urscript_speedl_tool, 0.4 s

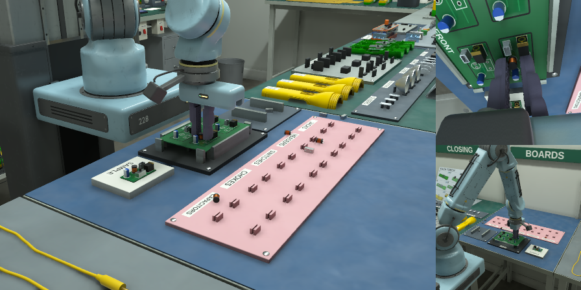R -31 281 746, 0 100 0, 84 0 -54, 12. Base. Camera 319, 0 38 92, 100 0 0

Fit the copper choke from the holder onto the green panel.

speedl(in_tool([-0.031, 0.026, -0.051, 0.03, -0.17, 0.56]), a=5)
rq_move(211)
set_base([0.000, 0.000, 0.000])
